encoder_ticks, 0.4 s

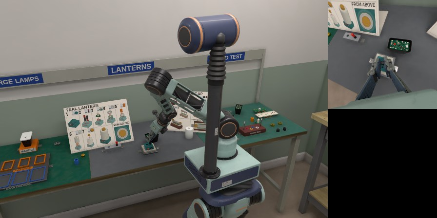R joints -77 50 -59 136 -51 -42 -109, 469 208 83, 51 25 -82, 45 -89 0, 11. Torso joints 376. Base. Camera -801 632 907, 84 -34 -42, -39 -92 -2
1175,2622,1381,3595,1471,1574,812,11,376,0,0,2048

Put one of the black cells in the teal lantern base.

1181,2644,1393,3592,1494,1562,803,0,376,0,0,2048
